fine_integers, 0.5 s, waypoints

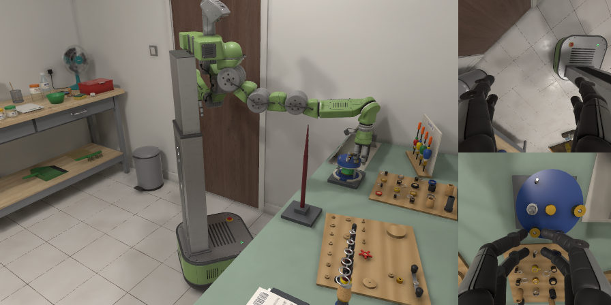R 591 -539 128, 0 0 -100, 75 66 0, 20, tips 18 -18 147, 18 18 146, -18 18 146, -18 -17 147. L 37 471 124, 0 0 -100, 0 -100 0, 126, tips 18 74 147, 18 -74 147, -18 -74 147, -18 74 147. Base. Camera -387 -1713 820, 26 87 -41, 96 -29 -3
59086,-53884,12820,12983,28603,57,2029,1805,-1815,14653,1842,1814,14632,-1842,1766,14620,-1842,-1714,14651,3673,47129,12418,31415,1,-28,12610,1843,7400,14658,1842,-7407,14654,-1842,-7407,14654,-1842,7407,14654,0,0,0

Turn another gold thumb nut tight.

59657,-52088,12746,-3507,31209,19,1952,1805,-1780,14651,1842,1826,14627,-1842,1755,14614,-1842,-1718,14639,3606,47185,12396,31377,-13,-33,12610,1843,7402,14656,1842,-7408,14653,-1842,-7408,14653,-1842,7410,14653,-78,-5,-2
